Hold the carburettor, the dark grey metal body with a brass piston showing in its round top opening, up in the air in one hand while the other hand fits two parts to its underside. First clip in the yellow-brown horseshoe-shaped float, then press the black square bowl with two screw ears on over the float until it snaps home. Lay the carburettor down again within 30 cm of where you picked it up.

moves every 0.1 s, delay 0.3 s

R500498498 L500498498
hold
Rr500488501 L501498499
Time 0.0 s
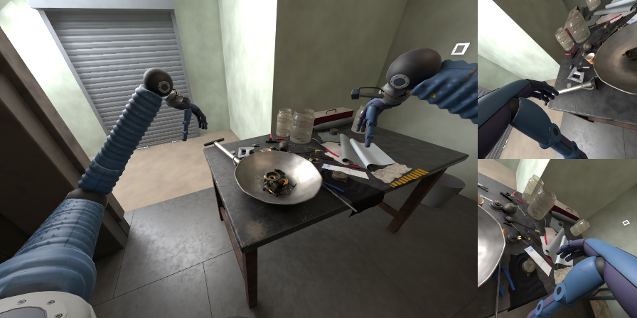C532 R609565381500600500542500591116t515473639i523611642m506611642r489611637e668555264 L449566413500600500458500409116t515527639i523389642m506389642r489388637e364596343

R501499499r499450491 L501498499
Ri501500500r500428464
Rr502439437
Rr502472446
hold
Rr501500491
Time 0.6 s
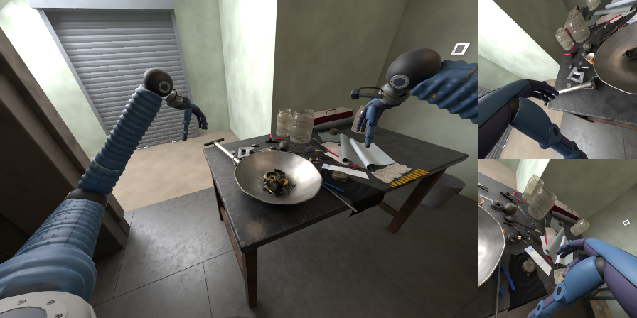C532 R609565381500600500542500591116t515473639i524611642m506611642r489546614e668555264 L449566413500600500459500409116t515527639i523389642m506389642r489388637e364596343

hold
R498498499500502502500t500503501i500496500m500496500r500500499 L510501498500502500500t500497501i500504500m500504500r500504500e500496502
R495499498499504505500t500507502i500493500m500493500 L525506498500505500500t500494502i500507500m500507500r500507500e502493505
R493500498498506508500t500509502i500490500m500490500 L538511498501507500500t500491502i500510500m500510500r500510500e515501511
R492500498498508509500t500511502i500490500m500490500 L547514498501508500500t500490501i500510500m500510500r500510500e528512516
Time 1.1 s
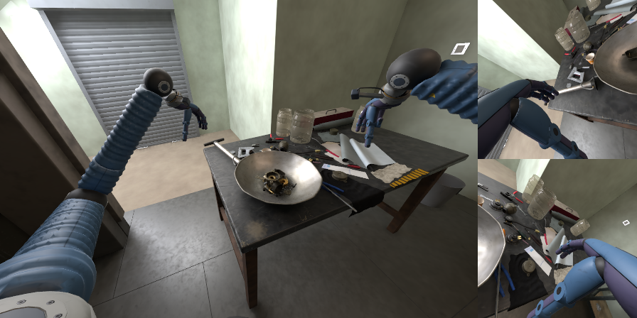C532 R609565381500600500542500591116t515473639i524610642m506611642r491531570e668555264 L450566413500600500458500409116t515527639i523389642m506389642r489389637e364596343

R491500498498508509500t500509503i500490500m500489500 L552516497500509500500t500491503i500511500m500511500r500511500
R491501498498508509500t500510502i500490500m500489500 L553516497500510500500t500491501i500511500m500511500r500511500
R491500498498508509500t500509500i500495500m500495500 L552516497500510499500t500490501i500502500m500502500
R490499498498508510500i500495500m500495500 L552515497500510499500t500484504i500508500m500504500r500505500
R489500498498509510500t500500498 L552516497500510500500t499506500i500502500m500502500r500501500
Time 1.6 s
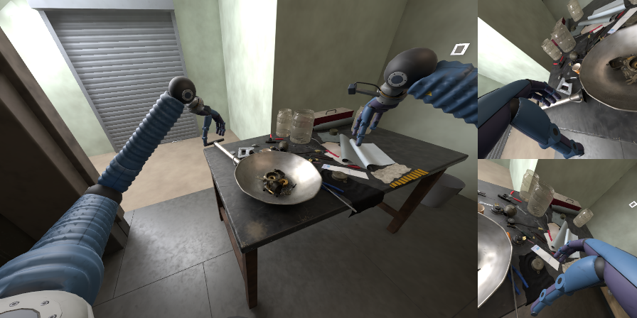C532 R605566381487599497551509586097t515485642i524597642m506597642r491531571e666557267 L469573413500600500448500415096t515514642i523403642m506403642r490403637e373598349

R490501497498509509500 L552516497501510500500t500508499i500504500m500505500r500502500
R491501497498508509500i500499500 L552516498501509499500t500507498i500501500m500503500
R491500497498508510500t500504498 L552516498500509499500t500495498
R490500498498508510500t500503501i500498500m500498500 L552516497500509500500t500494498
R490500498498508510500t500516504i499490499m500491498r500501497 L552515497501510500500
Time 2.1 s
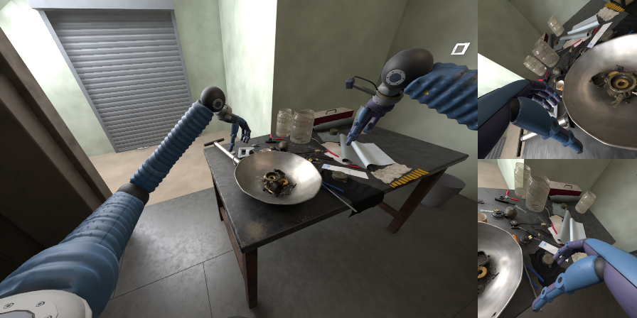C532 R597567380468595497562523575082t515491642i524588642m506588642r491531571e664560269 L499583412500600500432500427085t515512643i523412642m506411642r490411637e392605357

R490501497498508510500t500501500i499500500m501500500r501500500 L552515497501510499500
R490501497497508509500t500507501i500497500m500497500r500500499 L551516497500510499500t500490503i500507500m500504500
R489501497497509509500t500493497i501506500m500505501r500500502 L549518498500509500500t500499500i501500500m500501500
R489501497498509510500 L545521498501508500500i500498500
R490501497498508510500r500500501 L532524498501506499500i500496500m500498500
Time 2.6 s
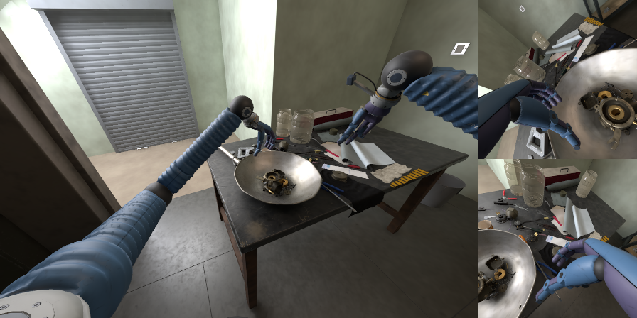C532 R591568379451587500567537564070t515500644i523584642m506585642r492532569e663564270 L526593411500600500420500440077t515505642i523413642m506413642r490412637e412610362

R490501497498508510500 L515526498
R488500497498508509500 L504523499
R488501497498508509500 L500518499500500500500
R491500498498506507500 L499509499
R496500499499503504500 L499503499
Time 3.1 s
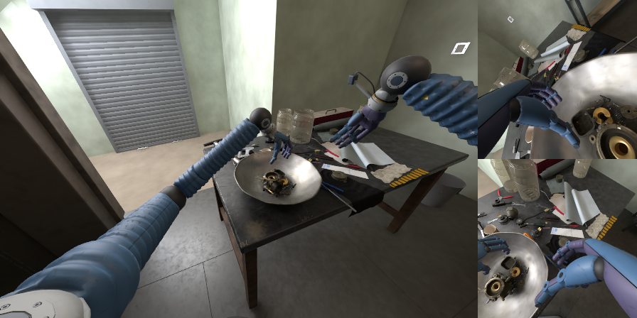C532 R585569379437578505568552552077t515496642i524588642m506588642r491532571e662569271 L543606411500600500414500449076t515504642i523413642m506413642r490412637e425616363

hold
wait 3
R500498498
R500497498 L499496499
R500496498
L500497498
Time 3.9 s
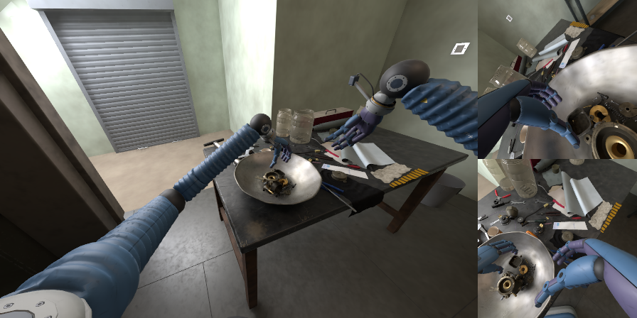C532 R581569379431572508567559546077t515496642i524588642m506588642r491532571e662573271 L543610411500600500414500449076t515504642i523413642m506413642r490412637e424619361

hold
hold
hold
R495500498499503504500 L500504499500506500500
R490501497498507508500 L500512498500512500500
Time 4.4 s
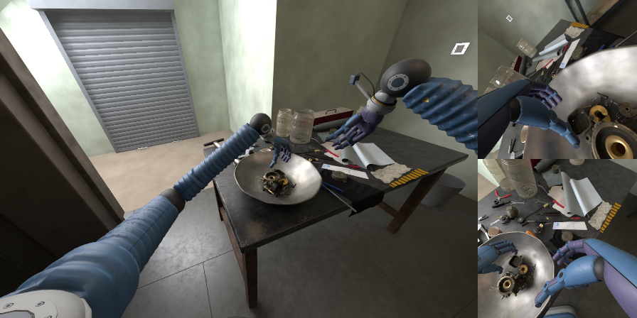C532 R582568378431572508567559546077t515496642i524588642m506588642r491532571e662572271 L543610411500600500414500449076t515504642i523413642m506413642r490412637e424618361

R488502497498508509500 L500521499500512500500
R489501497498508509500 L501525499500508500500
R489501497498508510500 L500526499500504500500
R489501497498509510500 L500523499
R489502497498509510500 L500517499
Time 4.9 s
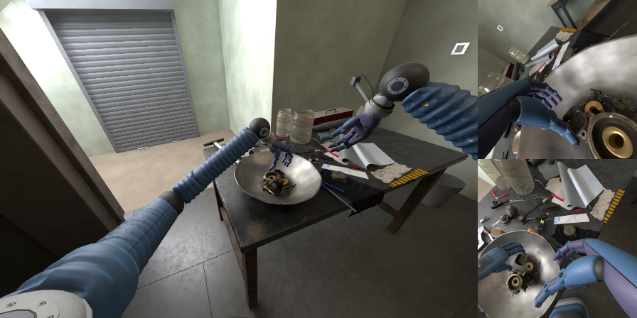C532 R578569378425565513564566538077t515496642i524588642m506588642r491532571e662575270 L543616410500600500408500461076t515504642i523413642m506413642r490412637e423620360

R489501497498508509500 L500512498
R493499498499505506500 L500506498
R497499498
hold
hold
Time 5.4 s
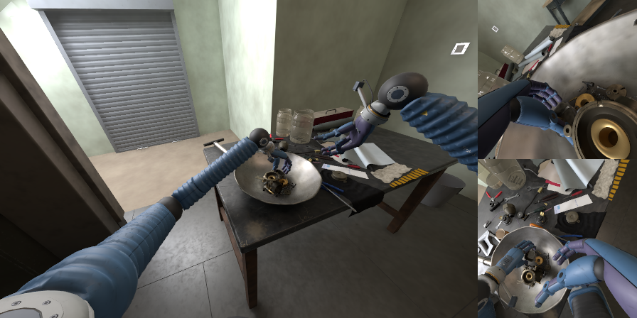C532 R572570378418552523557578526077t515496642i524588642m506588642r491532571e661582269 L543627410500600500407500463076t515504642i523413642m506413642r490412637e421625357

hold
R495499498499503504500 Lt500497501i500503500m500504500r500503500
R490501497498506508500 Lt500493501i500507500m500507500r500507500
R488502497497508509500 L500498499500498500500t500490502i500510500m500510500r500510500
R489502497498508509500 L500498499500495500500t500489501i500511500m500510500r500511500
R488501497498509510500 L500498499501493500500t500489502i499506499m500503499r500505500
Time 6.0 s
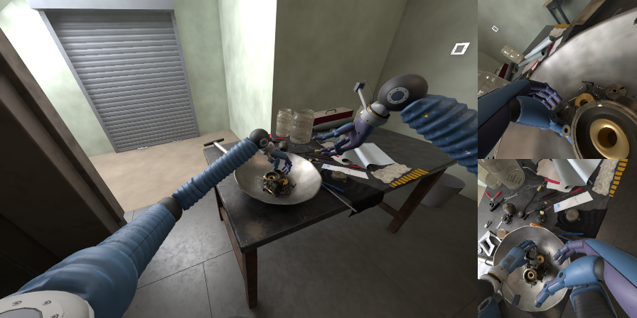C532 R571570378417550524555580525077t515496642i524588642m506588642r491532571e661583269 L543627410500600500407500463075t515504642i523414642m506414642r490413637e421625356

R488501496498509510500 L500498499501493500500t501469503i498516496m500506498
R488501497498508510500 L500498499500492500500t503448499i497527492m500512496
R488501497498508510500 L500498499500493500500t504445497i498530491m500514495r500508498
R488502497498508510500 L500499499500496500500t505443495i498533490m500518495r500509498
R488501496498508509500 L500497499
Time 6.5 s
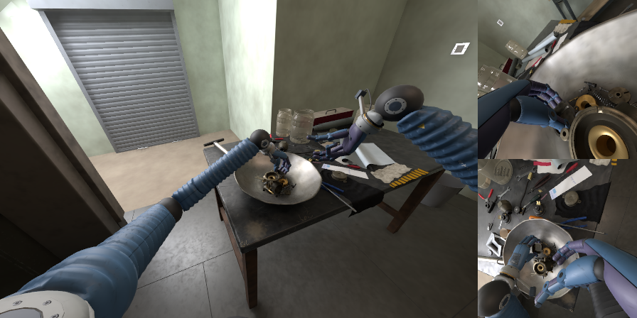C532 R564571377414537535543589513077t515496642i524588642m506588642r491532571e660590268 L543627410500600500410500455058t514494644i523421642m506422642r490424638e421626356

R487502496497508509500e493519500 L500486499t506444495i497533490r500509498
R487501497498508510500 L500472499
R487501497498508510500 L499457499500499499500
R487501496498508510500 L498449499498499499500
R487502496498509510500 L494450500493499498500
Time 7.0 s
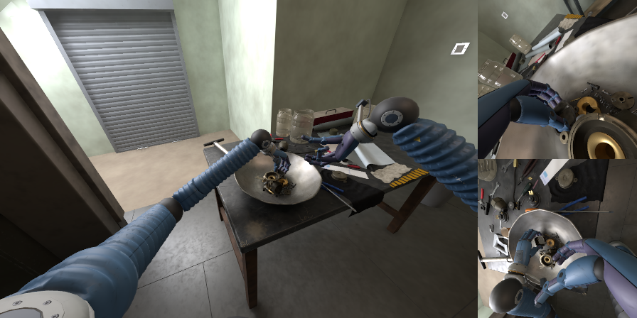C532 R559572377415525546530595505077t515496642i524588642m506588642r491532571e658598266 L543626410500600500414499450055t513492644i524421642m506422642r490423637e422626356

R487502496498509510500 L489458501487498496500
R487501497498508509500 L486469502484496494500
R487501497498508509500 L485477502483496494500
R487501497498508510500 L485482501483496494500t507445496
R487501496498508510500 L485482501483496494500
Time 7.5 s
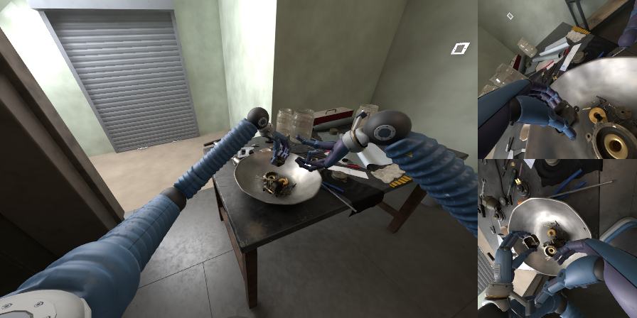C532 R551573376420510560511599497077t515496642i524588642m506588642r491532571e655607265 L541603410503599490415498448055t514492644i523421642m506422642r489424637e425617362

R487500496498508510500 L486483501483496494500
R487501497498508509500 L486483500483497494500
R486501497498508509500 L486483500482497494500
R486501497498509510500 L485482500482496494500
R486501496498509510500 L485483500483496494500t503446494i497535489
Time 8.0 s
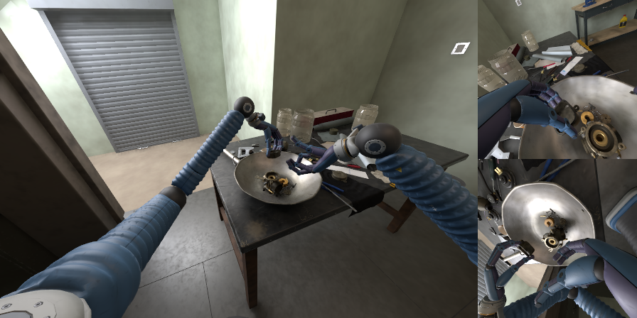C532 R545573375429500570492599493077t515496642i524588642m506588642r491532571e651615265 L534592409516591461418490443054t516490646i523420642m506422642r489424637e426616362

R486501498498508510500 L486484500483496494500
R482499506498507509500 L486484500483496494500
R479498515498507508500 L486484500483496494500
R478497521 L486484500483497494500
R481496524500502502500 L486485499483497494500
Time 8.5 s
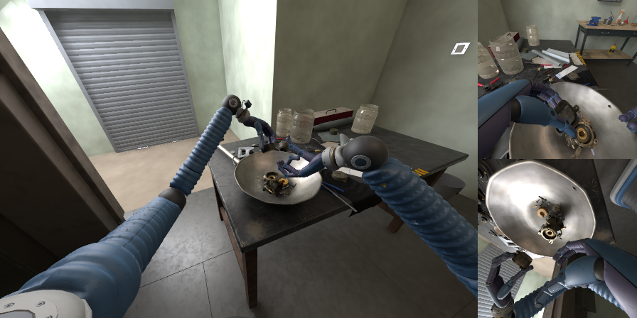C532 R538574375442492581474596491077t515496642i524588642m506588642r491532571e645623266 L527583409529571436420481443055t516491645i523421642m506422642r489424637e425618361

R485494523 L487485498483496494500
R488495520 L487485498484496495500
R490495516 L489486498486497495500t503446495i497534490
R492496512 L491489498488498496500
R494497508 L494492498491499497500
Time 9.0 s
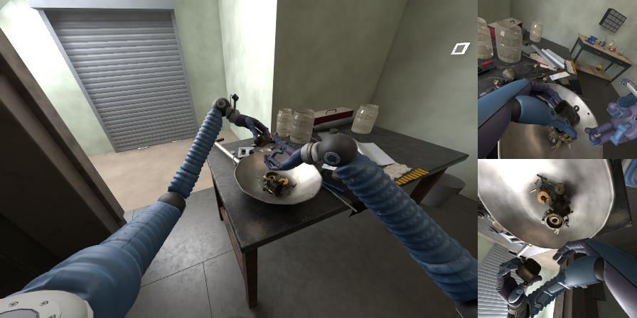C533 R529573386448489585466594491077t515496642i524588642m506588642r491532571e633625276 L520575408541545420422473444055t515491645i523421642m506422642r489424637e425622359

R496497505 L496493498494499498500
R499498503 L498494498497499499500
R500498500 Lt503447496i498533490r501508499
hold
hold
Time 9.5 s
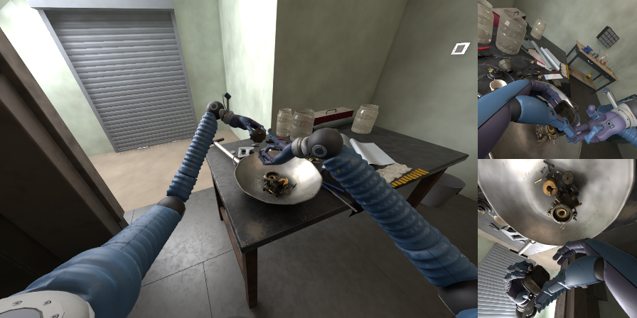C533 R524572393448489585466594491077t515496642i524588642m506588642r491532571e629624282 L516569407546525415422467447055t515492644i523421642m506422642r489424637e424625357

L500498499t504449497i497532490m499517495
hold
Lt505451498i497531491
L501498498
R501498498 L502498498
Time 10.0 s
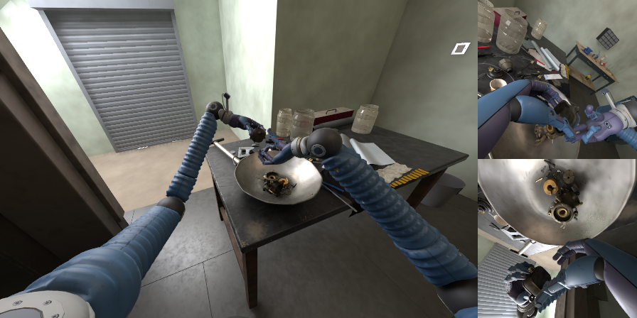C533 R524572393448489585466594491077t515496642i524588642m506588642r491532571e629623282 L516569407547525415422467447055t514492644i523421642m506422642r490424638e424625357

hold
R501498499 Lt504448497i498533491r500508498
R501498499
hold
R499498502499499503500 Lt503447496i497534490r500509498
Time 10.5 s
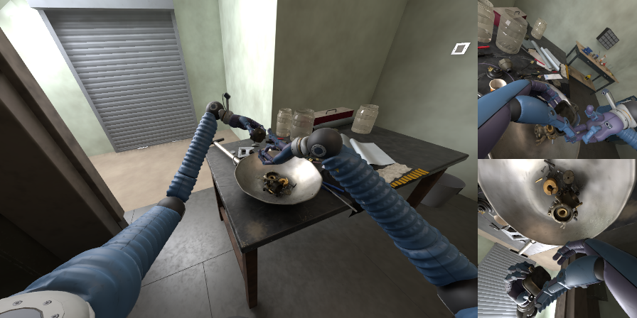C533 R524572393448489585466594491077t515496642i524588642m506588642r491532571e629624282 L516569407547525415422467447055t515492644i523421642m505423642r490424638e424625357

R496499509498497508500
R492500515498496510500
R490499517499496507500
R490497515500498504500
R492495511
R495497506500500500500
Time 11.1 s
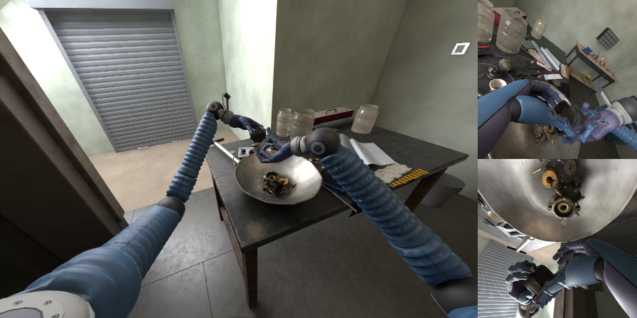C532 R523572397446486583458590488077t515496642i524588642m506588642r491532571e626626283 L516569407547525415422467447055t515491645i523421643m505422642r489424638e424625357

R498497502
hold
Rt500499500
hold
Ri500498500m500498500
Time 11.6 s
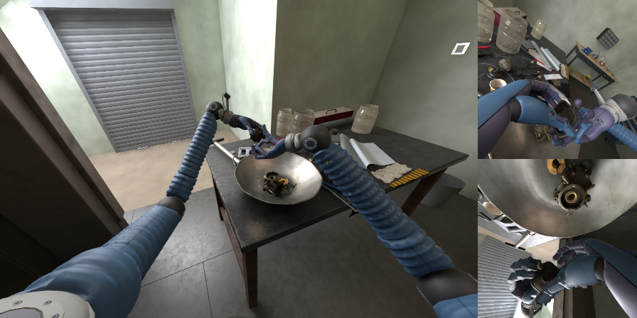C533 R519571403445485582456589487077t515496642i524588642m506588642r491532571e622625286 L516569407547525415422467447055t515491645i523421643m505422642r489424638e424625357

Ri500494500m500495500
Rt500499500i500491500m500492500
Ri500490500m500490500
Ri500490500m500489500
Rt500513503i499496500m500496499r500500499
Rt501533505i498488498m500489496r500500496
Rt502553502i498480494m500481492
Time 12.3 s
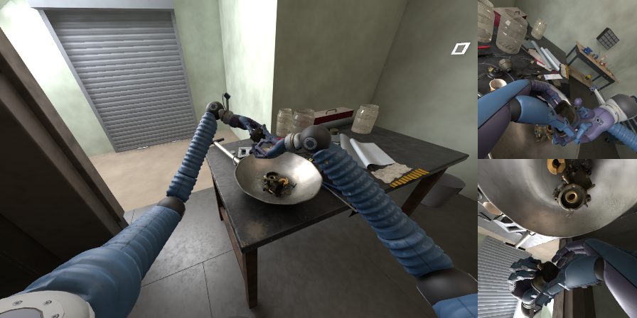C533 R519572403445485582456589487071t515494642i524579642m506579642r491532571e621625286 L516569407547525415422467447055t515491645i523421643m505422642r489424638e424625357

Rt502555499i498475492m499476490r500500496
Rt503556498i497471491m499472489r500501496
hold
Rt504554498r500501497
Rr500501497
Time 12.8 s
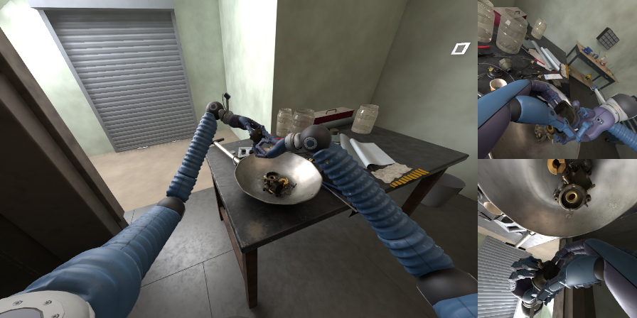C533 R519571403445485582456589487058t514502644i524575642m506576642r491532566e622625286 L516569407547525415422467447055t514491644i523421643m505422642r489424638e424626357

hold
Rr500501497 Lt501474501i499517496m500509498r500504499
Lt499500500i500500501m500501500r500501500
Rr500501498 L502497497t500501500i500499500m500499500r500499500
Rr500502498
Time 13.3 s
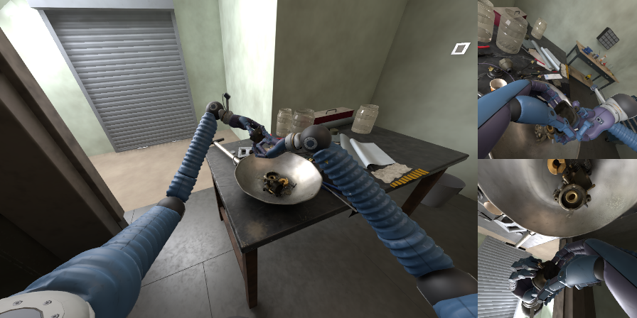C533 R519571403445485582456589487058t514503644i523576642m506576642r491533561e622625286 L516569407547525415422467447055t514491644i523421643m505422642r489424638e424625357

L501497498t501499501i500499500m500499500r500499500
Li500499500m500499500r500499500
L497496505t501503500i500495500m500495500r500494500
L491494515t502509498i500492499m501491500r500490500
R504499493 L489493519501498502500t501513497i500490499m501490500r500488500
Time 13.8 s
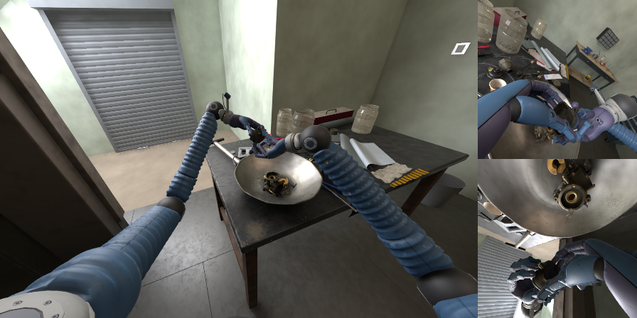C533 R519572403445485582456589487058t514504644i523576642m506576642r491536558e622625286 L516569407547525415422467447061t513495644i522419643m505420642r489423638e424625357

R510501484 L491496514504494506500t501512498i500491500m501490500r501489500
R519503472 L495497509t500510501i500491500m500490500r501490500
R526504461t505552498m499471489 L496495506500501499500t500511499i500490500m500490500r500490500
R531505457498501500500 L500497502499502499500t500512498i500490500m500490500r500489499
R534505460493502499500 L503502495503496505500t500511497i500489500m500490500r500489499
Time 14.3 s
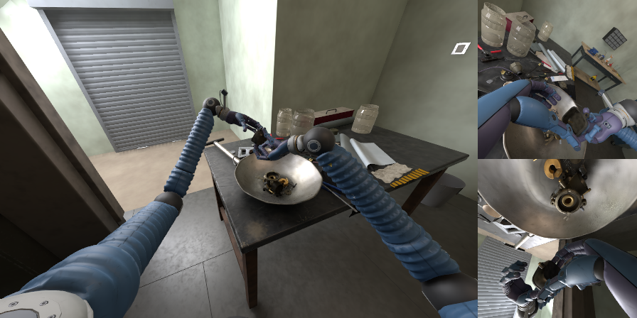C533 R522573399445485582456589487058t514504644i523576643m506577642r491536557e623626284 L512568414550529418426465443087t515508642i522406642m506407642r489408638e422621359

R531502470489503499500 L505505489508490510500t500510497i500491500m500490500r500489500
R526499484485504498500 L506506486509489512500r500493500
R521499495482505498500 L507507486509489513500
R520497500482505498500 L507507487509489513500
R520498500482505498500 L508507487509488512500
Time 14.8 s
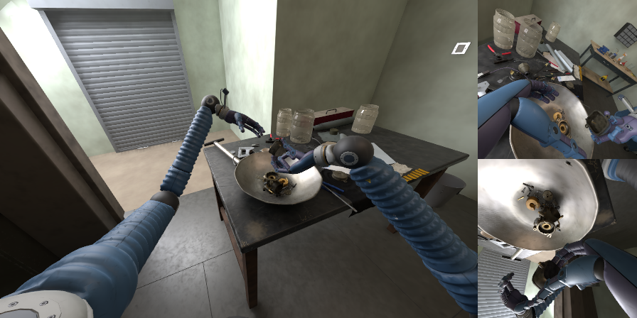C532 R537576381448495585456587478058t515504644i523577643m506577643r491536557e637628269 L513570414553538424434463435116t515525640i523390642m506391643r489390638e418619359

R520497500482505497500 L508506486508488512500
R520497500482505497500 L508506486508489513500
R519497501482505498500 L508506487509489513500
R519498501482506498500 L509507486509489513500
R519498501482506497500 L509508486509489512500
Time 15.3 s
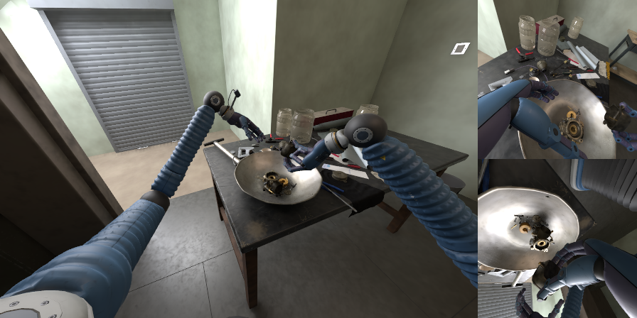C532 R548578381457526586457578455058t515504644i523577643m506577643r491536557e643616274 L517576409555561443458461418116t515527639i523389642m506389643r489388637e409617358

R519498501482505497500t503551498 L509508486509489512500
R519498501482505498500 L509508486508489513500
R519499502482505498500 L510507486508489513500e502484508
R520500502482505497500e500479510 L511507486509489513500e498477510
R519500502482505497500e506472507 L510507486509489513500e497472511
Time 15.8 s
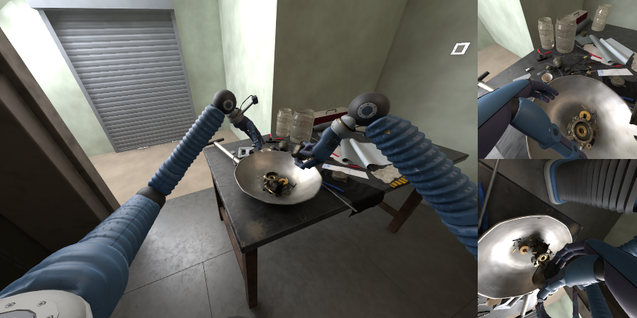C532 R559579382466555577455562436058t515504644i523577643m506577643r491536557e645605280 L521582403548580465484469406116t515527639i523389642m506389643r489388637e406612359

R519500502483506497500e509466505 L509508486509489513500e501471512
R520501502483506498500e509465504 L510508486508489512500e505472512
R520502502482505498500e506466505 L510508487508489512500e510472512
R520502502482505498500e504467506 L510508487508490513500e515472513
R519502503482505497500e501469507 L510509487509490513500e518469513
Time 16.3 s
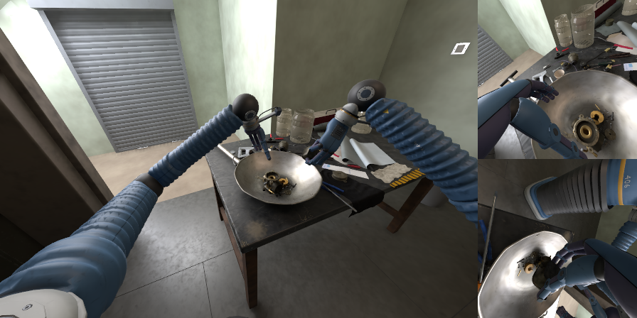C532 R569582382476578558450541424058t515504644i523577643m506577643r491536557e647591284 L525588398532594487510483402116t515527639i523389642m506389643r489388637e406600365

R519503503483505498500e499472507 L511508487508490512500e517459514
R516502502485505498500e498476507 L510506488507491510500e514443513
R515502501487504498500t503550499m500472490e497479506 L509506489507491510500e513433512
R515502502487504498500e495481508 L508507489506492510500e518429509
R516502502486504498500e493480509 L508506489506492510500e525429506
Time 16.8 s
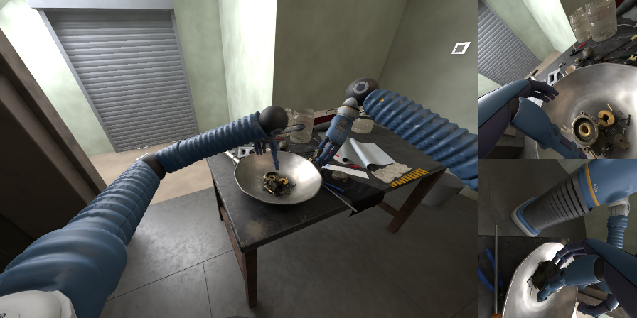C533 R578585383482593534444519419058t515504644i523577643m506577643r491536557e649573286 L528593393513599505529500404116t515527639i523389642m506389643r490388637e412582371

R517504502485505498500e492481510 L506509492505492509500e527441502
R517503503485505498500e490480511 L505513494504494507500e526461501
R516504503486504498500e489481511 L503517495503496504500e520480501
R512503502488503498500e489482510 L501515497e512491501
R508500501492503498500e491486508 L500510498e506496500
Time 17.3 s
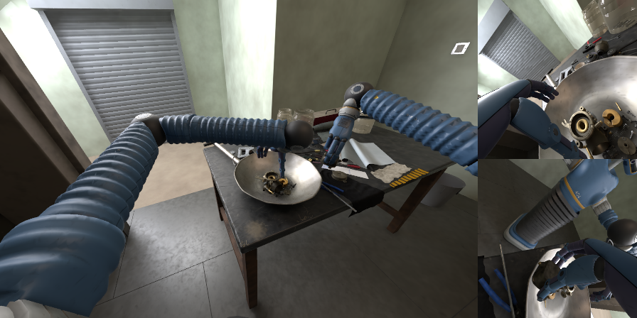C532 R588588383488599507438498422057t515505645i523577643m506577643r491536557e647562289 L531598389493598518543519412116t515527639i523389642m506389643r490388637e422547376

R504499499e494494506
hold
hold
hold
R500498499
